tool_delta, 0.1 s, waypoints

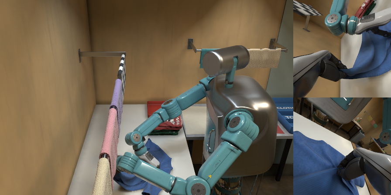R 32 964 1037, 0 100 0, 84 0 -55, 0, tips 16 42 123, 20 56 125, 4 54 124. L -145 859 942, -33 93 13, 26 22 -94, 0, tips 12 -43 124, 25 -46 124, 4 -53 126. Base. Camera 986, 0 45 89, 100 0 0

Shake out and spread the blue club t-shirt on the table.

R500506495500501500500t502514495i500488495m501496498 L500500500500501500500t505480491i494510495m501509495 B500500500
